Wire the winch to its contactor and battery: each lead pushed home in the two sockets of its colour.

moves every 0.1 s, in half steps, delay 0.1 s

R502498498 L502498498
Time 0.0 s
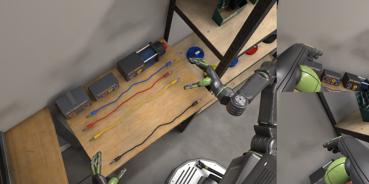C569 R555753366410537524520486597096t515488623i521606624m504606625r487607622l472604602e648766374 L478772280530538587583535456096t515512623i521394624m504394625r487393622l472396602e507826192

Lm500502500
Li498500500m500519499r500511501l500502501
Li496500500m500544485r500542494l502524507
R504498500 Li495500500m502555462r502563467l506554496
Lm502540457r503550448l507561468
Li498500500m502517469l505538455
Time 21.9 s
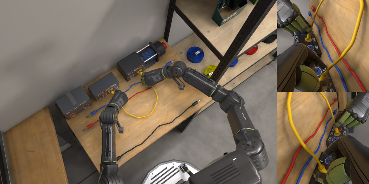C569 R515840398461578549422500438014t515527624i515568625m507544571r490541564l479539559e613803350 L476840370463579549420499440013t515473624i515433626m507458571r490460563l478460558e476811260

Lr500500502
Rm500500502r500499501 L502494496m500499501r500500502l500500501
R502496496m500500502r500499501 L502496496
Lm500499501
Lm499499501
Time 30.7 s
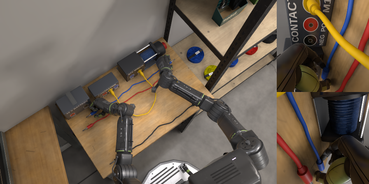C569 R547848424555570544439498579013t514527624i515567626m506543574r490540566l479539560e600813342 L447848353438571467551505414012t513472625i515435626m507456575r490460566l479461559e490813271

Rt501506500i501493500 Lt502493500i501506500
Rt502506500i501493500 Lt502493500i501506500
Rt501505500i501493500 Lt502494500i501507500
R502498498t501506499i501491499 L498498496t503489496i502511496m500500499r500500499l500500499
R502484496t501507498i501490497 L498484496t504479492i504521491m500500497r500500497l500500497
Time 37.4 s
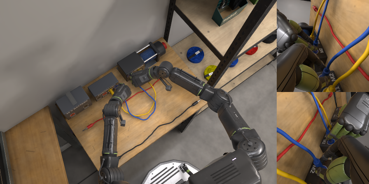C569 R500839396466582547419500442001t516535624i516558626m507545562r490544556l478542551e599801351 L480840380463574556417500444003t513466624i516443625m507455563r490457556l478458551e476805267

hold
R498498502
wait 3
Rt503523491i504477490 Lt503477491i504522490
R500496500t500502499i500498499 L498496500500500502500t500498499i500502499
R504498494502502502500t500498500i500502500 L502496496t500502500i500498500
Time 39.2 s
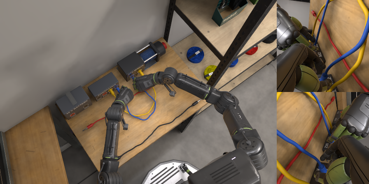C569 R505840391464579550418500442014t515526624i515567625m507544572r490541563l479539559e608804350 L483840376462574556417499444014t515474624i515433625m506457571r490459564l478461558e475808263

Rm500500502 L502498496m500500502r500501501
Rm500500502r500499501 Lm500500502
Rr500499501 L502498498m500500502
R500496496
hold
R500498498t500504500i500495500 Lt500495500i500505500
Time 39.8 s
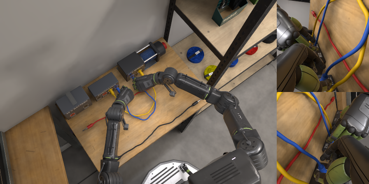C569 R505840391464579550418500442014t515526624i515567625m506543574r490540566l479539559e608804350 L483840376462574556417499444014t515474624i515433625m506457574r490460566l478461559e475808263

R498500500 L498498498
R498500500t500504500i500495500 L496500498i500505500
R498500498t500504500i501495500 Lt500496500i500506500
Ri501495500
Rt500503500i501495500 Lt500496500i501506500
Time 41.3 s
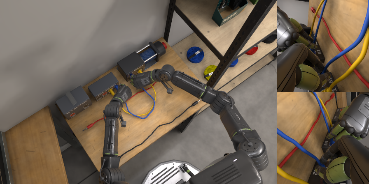C569 R501842395464579549419500442000t518539623i517551624m506544570r490540562l479540555e601803350 L480842380463575555417499445000t518460623i517450624m506457569r490460561l479461555e476805268

R489490519m500500497r500500497l500500498 L485490513m500500497l500500498
L485490515m500500497r500499497l500499498
R491490515t503536480m500500497r500501497l500500498 L489490511m500500497l500499498
R496490506 L494488502
R502490500m500500497l500501498 L500488494m500499498r500499499l500499499
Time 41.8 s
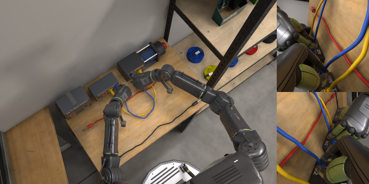C569 R502842395464579550419500442000t518539623i517552624m506544565r490541557l479540552e601803350 L480842380463575555417499445000t518460623i517450624m506457564r490459557l479459552e476806267

R507490491m500501498r499501499 L505488488l500499499
R509488487 L507488483m500499499r499499499
Rm500501499r500501499l500501499 L507488485r499499499
R507490489500500500500t503533483i507466480r500501499 Lr499499499
Rt503536480i508463476 Lr500498499
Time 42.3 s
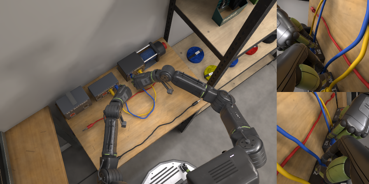C569 R502841394464579550419499442000t517539623i517552625m506545563r490542556l478542551e604804350 L480842379462574555417499444000t518460623i517450625m506455563r490458556l478458551e475807265

R505490490r500501499
R505486490t503532482i507467479r500501500l500500501 L507484487t502469483i507532480m500500501r500500501
R507480487t500515493i503485492m500499504r500500503l500500503 L509478485t500486494i503514493m500502503r500502504l501502502
R513464485502502500500t498493500i499509499m500497507r500498509l500499505 L506462477502498500500t498508501i499490500m500500506r500502507l501502505
R523440482502506502500t498485501i498517500m500500506r500499506l501498504 L505438467502494500500t498516502i498481501m500501506r500502508l501502507
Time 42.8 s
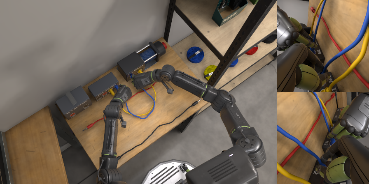C569 R503841394465579550418500443000t517539623i518556625m506543567r490542560l478542554e606804350 L480841378462575554417499444000t517460623i516444626m506457566r490459560l479460553e475807264

R529426484502514502500t498482502i497516500m500500506r500499503l500499503 L501422462504486500500t498519501i499483499l500501506
R529450492502526498500t499488501i498511500m500501505r500500502 L489448463500474500500t499512501m500500502r500501503
R522468504502536498500t500496500i499503500m500499503l500500502 L478470474498464500500t500504500i500497500m500500502r500500502
R521478508502538500500m500500502r500500502 L474476476500460500500m500500504
R523480508502538500500t500501500 L476478472500460500500t500499500
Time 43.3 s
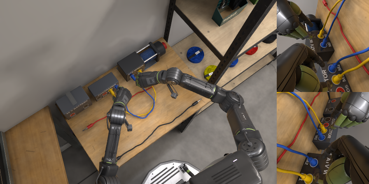C569 R512826393481578560405501468019t515523624i515571625m506543574r490541565l478540558e613802351 L476826368447574542437500422020t515477624i515429625m506457573r490460566l479461559e473809259

R529480506502538500500i500499500r500499501l500500501 L475478466500462502500
R532480503504538500500r500499501 L473482464500462502500
R533484505504538498500 L471486462500462502500
R531488510504538498500l501499501 L469488464500462502500
R531494510502538500500 L467492466500462502500
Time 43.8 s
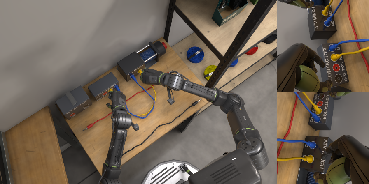C569 R521822396504576565400502504018t515524624i515571625m506543574r490540566l478540559e613805349 L467822358435573521469499405019t515477624i515429625m506457574r490460566l479461559e475812257

R531498512502536500500 L467496466500462502500
R531498512504536500500 L465498465500462502500
R533500511504538498500 L465500465500462502500
R531504512504538498500 L465502465500462502500
R529506514504538500500 L465506467500460502500
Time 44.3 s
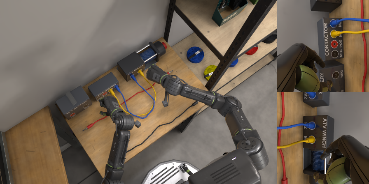C569 R531823400527574562408502538018t515524624i515571625m506543574r490540566l479539559e611809347 L458823348431572496505499400019t515477624i515429625m506457574r490460566l479461559e478815257

R529508514502538500500 L465510469500462502500
R527512512502538498500 L468514472500462502500e492490507
R525514512504536498500 L470514472500462502500e489486511
R521516510504536500500 L470514474500462502500e501492514
R519520511504538500500 L474518478500462500500
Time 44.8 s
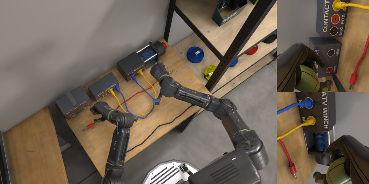C569 R538828404547573550427500568018t515524624i515571625m506543574r490540566l479539559e605811344 L449827340436571472540500408019t515477624i515429625m506457574r490460566l479461559e478814259

R519526511502536498500 L476524482500464500500
R517534509502530498500 L478534482500468502500
R513532507502520500500 L485534485500478502500
R508524501502510500500 L493526491
R504512498 L498514496
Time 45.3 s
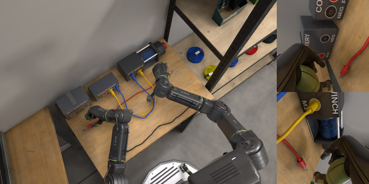C569 R542835406557572540442500582018t515524624i515571625m506543574r490540566l479539559e600813342 L445835336443571459558500419019t515477624i515429625m506457574r490460566l479461559e482815261

R500504496 L500504498
R500500498
hold
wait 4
R502498500
hold
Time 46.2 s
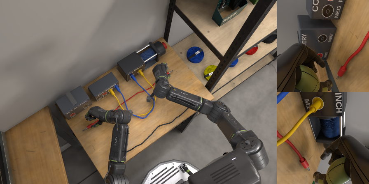C569 R542836406557571541442500582018t515524624i515571625m506543574r490540566l479539559e600813341 L445836336443571459558500418019t515477624i515429625m506457574r490460566l479461559e482815261

hold
hold
R502508500t500503500i500497500 L498508494t500496499i500504499
R506520502t501516496i502485496m500500498r500500498l500500499 L493522492t501483496i502517496m500500498r500500498l500499499
R508534503t501506499i501495499m500500499r499500500l500500501 L491536491500498500500t500493499i500507499m500499500r500500499l501500500
R506540504t502518495i502484495m500500498r500501498l500500499 L493544492t501482495i502517495m500500498r500500498l501499498
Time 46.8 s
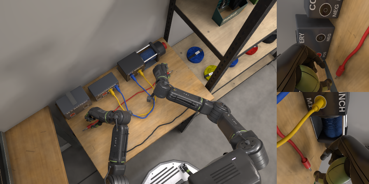C569 R543840406557571541442500582005t515532623i516562623m506543573r490540565l479539559e601814340 L444839336443571459558500418004t516467622i516439623m506457573r490460565l478461559e482816260

R504538502t499492502i498507502m500500501r500500501l500500501 L496540494t499509502i498491502m500500502r500500501l500500501
R502530500 L498530496l500500501
R502518498t499487503m500500502 L500518496
R502508498i500504501 L502510498t500505501
R502502498 L500502498
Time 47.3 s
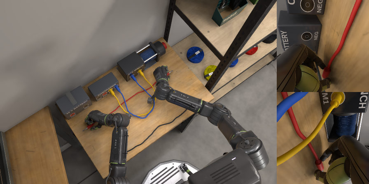C569 R543848407557571541442500582014t514527624i515567625m506543574r490540566l478539560e601816339 L443848335443571459559500419015t514474624i515432625m507457575r490460566l479461559e483818258

hold
L500500498
hold
Rt501504500i500496500 Lt501496500i500504500
R502502498498500500500 L500500498502500498500
Rt501505500i500495500 Lt501495500
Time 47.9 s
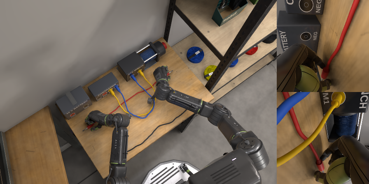C569 R543848407557572541442500582011t514528624i515566626m506543574r490540566l478539560e601816339 L443848335443572459558500419012t514472624i515434625m507457575r490460566l479461559e483818258

Rt501505500i501494500 Lt501496500i501505500
R502502498i501494500 Lt501496500i501505500
R502502498t501504500i501493500 Lt501496500i501506500
R502500498t500504500i501492499 L502498496t501496500i501507500
R502486496t500504500i501491499e503492510 L502486496t501496500i501508499
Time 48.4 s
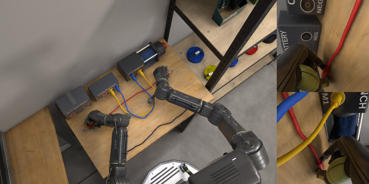C569 R543848407557572541442500582004t515533625i515561626m506543574r490540566l478539560e601816339 L443848335443572459558500419005t515467624i515438626m507457575r490460566l479461559e483818258

R504466494t501500500i501494499 L502464496t501500500i500505499
R509430489t501511496i502488496m500500498r500500499l501500499 L507430489t501490497i502511496m500500498r500500499l500500499
R518408476500498500500t502518493i503483493m500500497r500500497l501500497 L516408475500502500500t501483494i503516494m500500497r500500497l500500497
R536414451500488500500t501517494i502486494m500500497 L534416449500510500500t500485495i502512496m500500497l501500497e475500468
R551434430498476498500t501518494i503483494m500500497r500500497l501500497 L550436428500522500500t501484494i502514495m500500497r500500497
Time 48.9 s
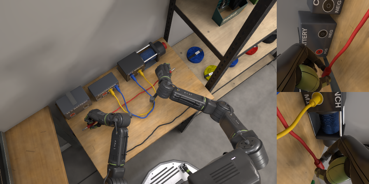C569 R547831402555572543439500579002t516534624i516559626m506544572r490540564l479539557e607814342 L447831330442572462555500417003t516466624i516441626m507456572r490460564l479461557e479817255

R552450428498464498500t501520493i504480492m500500497r500500497l501500498 L550452424498536498500t501482493i503518493m500500497r500500497l501499498
R541458435498452500500t501522491i504477490m500500497l500500498 L541460433498548498500t501480492i504521491m500500497l500500498
R519462436498448500500t501524490i504474488m500500497r500500497l500500498 L530464443498552498500t501477491i504524490m500500497r500500497l500500498
R499464434498446500500t502526489i502471486m500500497l500500498 L522466452498554496500t502475490i504526488m500500497r500500497l500500498
R473468434496446498500t504525489m500500497r500501497l500501498 L511468463498554496500t502474489i502527487m500500497l500499498
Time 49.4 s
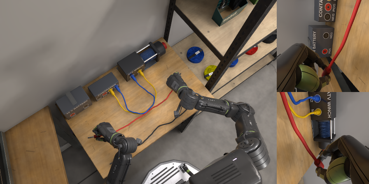C569 R554820384532573561411501546001t513535623i517559626m507544567r490540560l479539554e630811341 L457820314432573489515499401002t514465624i518441626m507456567r490460560l479460554e471818233

R449468436496446500500t506526489m500500497l500501498 L502470474498554498500t504474489m500500497r500499498l500499498
R425476436498448500500i505472487m500500497l500501498 L493478483498554498500m500500497r500499498l500499498
R411484435498450500500m500501498r500501499 L485486489500552496500
R399490440496452500500t505524490i505475489m500501498l500501499 L480492496500546496500
R393494446496456502500t505525489i504473488r499501499 L474496502500542496500m500499499r499499499l500499499
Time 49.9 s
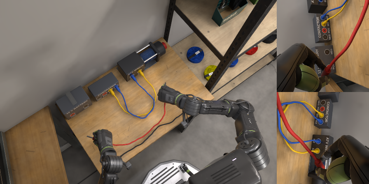C569 R532815367501574567400502499002t515535624i516559626m507545563r490541557l478541551e622810344 L455815312436574520468498405002t514465624i516441626m507456564r490459557l478459551e460808214

R390498453498460502500t505527488i505472487r499501499 L469498510500540498500
R389500461498462502500 L465500517500538498500
R388504473498460502500r500502499 L462504525500540498500t505474489r500498499
R386512483498458502500 L457512534500542496500
R389530495498456502500 L453528540502542496500
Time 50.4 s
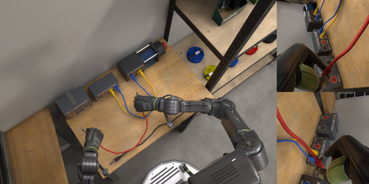C569 R500816358476575561407502462002t516535624i516559626m507545562r490543556l478542551e601808346 L445817318450576542435499424002t515465624i516441626m507455563r490457556l478458551e453798210

R396546504496458502500 L453544542502542498500
R407566511496468502500 L457564544500534500500
R419578514498478502500 L461574543500524500500
R441574515500488502500 L471570534
R461558513 L480554526500504502500
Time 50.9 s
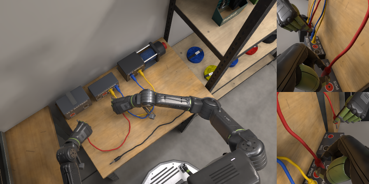C569 R474834360461576551421501439002t516535624i516559626m507545562r490543556l478542551e585806344 L433834330464576554417501444002t515465624i516441626m507455563r490457556l478458551e455802223

R479538510 L489534515
R492520507 L496516506t505477491i504524490
Rt503523491i504475489 L500504502t504485495i502516494m500499499
Rt503515495i503483494 Lt504488496i502512496
Rt502512496i501486495 Lt502488496
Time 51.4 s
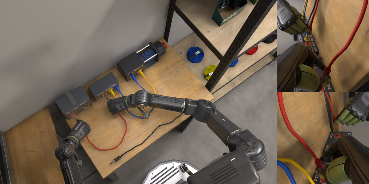C569 R471840362460576552421500439002t516535624i517560626m507545562r490543556l478542551e582806342 L431839333464576554417500444004t517466624i516440626m507454562r490457556l478458551e456804227

hold
hold
hold
R504498502 L504498500
L504498502
R504498500
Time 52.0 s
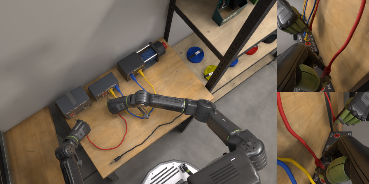C569 R471840362460576552421500439003t516534624i516559626m507545562r490543556l478542551e582806342 L431840333464576554417500444004t517466624i516440626m507454562r490457556l478458551e456804227

R504498500
hold
Lt500488496
R502498500 L502496500
R498498504498500500500 L498496504
R495496510496502498500 L493496511498500498500
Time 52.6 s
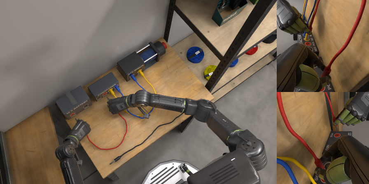C569 R471840362460576551421500439003t516534624i516559626m507545562r490543556l478542551e582806342 L431840333464576554417500444004t516466624i516440626m507454562r490457556l478458551e456804228

R489496519491504493500 L487496515494500496500
R488496521489504493500 L485494519494502496500
R487496519 L487496519
R493498515 L491496517
R495496510 L495496510
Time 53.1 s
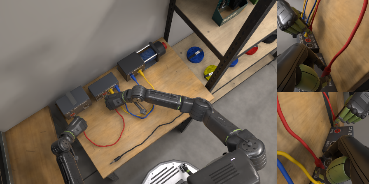C569 R468840367465581548419500441003t516534624i516559626m507545562r490543556l478542551e576802342 L427840338466579551416500445004t516466624i516440626m507454562r490457556l478458551e456801236

hold
R502496502 L502496502
L502496500
hold
hold
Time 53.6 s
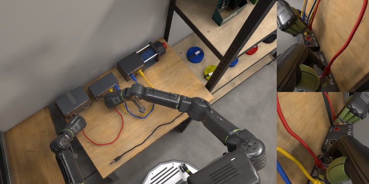C569 R467840368465580548419500441003t516534624i516559626m507545562r490543556l478542551e575801342 L426839339466579551416500445004t516466624i516440626m507454562r490457556l478458551e456801237

Lt500488496
R502498500t502518494i503482493 L500498502t500483494i503517493m500501501
R498498504t502519493i503481493 L498496506t500482494i503518493
R497496508 L497496508t501481494
R497496510 L497496508t502481493i503518493
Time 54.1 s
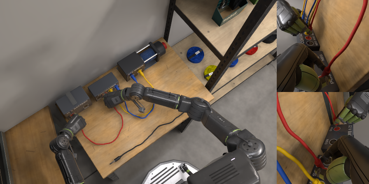C569 R466840369465581547419500441003t516534624i516559626m507545562r490543556l478542551e574800342 L426840340466579551416500445003t515466624i516441625m507455563r490457556l478458551e456800239

R495494510 L497494510
R495494512t502523491i504477490 L495496510t502477491i504522491
R497496510t502527489i505473488 L495496510t502474489i505526488
R498498506t503530486i505469484 Lt502470486i506530485
Rt503533484i503465481 Lt503467483i507533482
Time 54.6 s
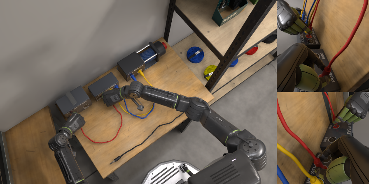C569 R465840371465581547419500441002t517535624i519559626m507545562r490543556l478542551e572799342 L425839342466579551416500445002t516465624i516441625m507455563r490457556l478458551e456800242

Rt504536481i506462478 Lt503464481i507536479
Rt505538479i508461477 Lt504463480i508538478
R504498500
hold
hold
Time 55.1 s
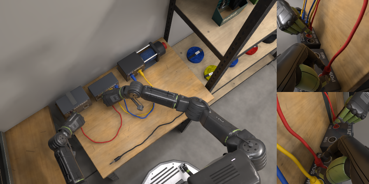C569 R465840371465580548420500441001t516536624i516559626m507545562r490543556l478542551e572799342 L424839342466579551416500445002t516464624i516441625m507455563r490457556l478458551e456800242

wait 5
Rt503527488i505470486 Lt502473488i505529486
R502496502t500508497i501491497 L502496500t500492497i501509497
R506496498t500499500i500501500 L506496496t500501500i500499500
R511498489502500502500t500497500i499503500 L511498489t500503500i499497500
R522500476504500504500t500495500i499505500m500500501 L520498476t500505500i499495500
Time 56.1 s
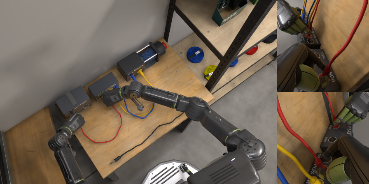C569 R465840370464580548419500441005t516533624i516562626m507545562r490543556l478542551e573800342 L425839341466579551416500445006t516467624i516438626m507455563r490457556l478458551e456800240

R529500466504500504500t500492500i499507499m500500502r500500503l501498503 L528500468t500507500i499493499m500499504r500501502l500501501
R522498474t500494500i500505499m500499507r500498506l501498506 L520498476i500496500m500501504r500502506l501502505
Ri500502500m500499504r500496505 L509498491m499501508r500502504l501503505
Rt499500501i500499500m500499507r500498505l500500502 Lt500501500m499501504r500501506l501501506
Rm500500505r500500503l500500502 Lm500499504r500501505
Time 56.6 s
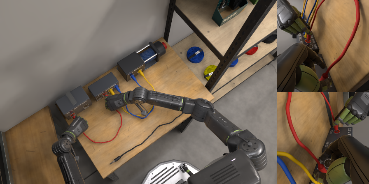C569 R469840365463579550419499441014t516526624i515568626m507544568r490540562l479539556e579804342 L429840336466579552416500445014t515474624i515432626m506456569r490459560l479461555e456802234

Rm499500505r500501503 Lm500500502r500501505
Rr500500502 Lm500500502r500500502l500500502
Rm500500502l500500502 Lm500500502r500500501
Rr500499501 Lm500500502
hold
